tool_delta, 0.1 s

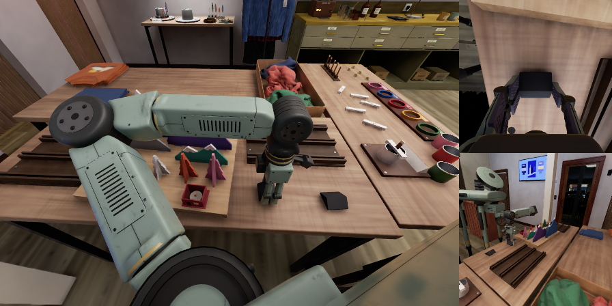R 113 430 257, 0 100 0, 1 0 100, 57. Base. Camera 1307, 0 73 68, 100 0 0

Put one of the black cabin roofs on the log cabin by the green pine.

R501500476500500500489 B500500500
